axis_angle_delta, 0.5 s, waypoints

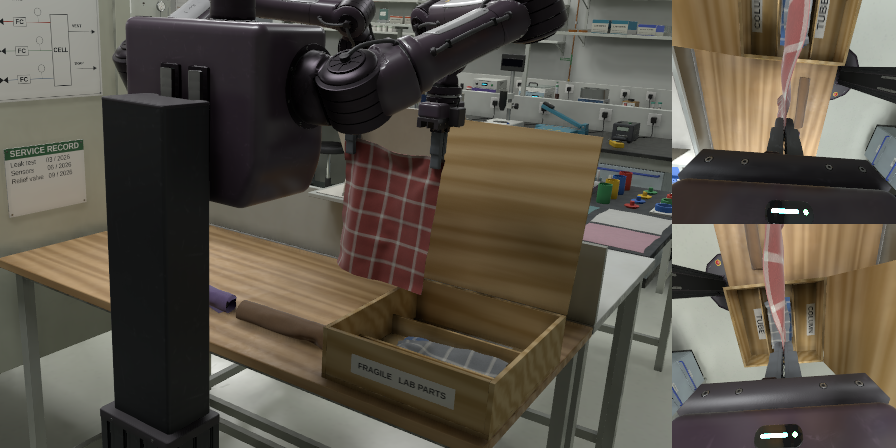R 472 -169 1275, 0 0 -100, 100 0 0, 2. L 472 35 1276, 0 1 -100, -100 0 0, 2. Base. Camera -806 -809 1544, 79 54 -28, 58 -82 4

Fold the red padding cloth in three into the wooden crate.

right position: 0.1 0.1 0.0; rotation: -0.57 0.82 0.05 0.1; gripper: 0.0
left position: 0.1 0.1 0.0; rotation: -0.70 0.71 -0.01 0.1; gripper: 0.0
base: 0.1 -11.1 0.0
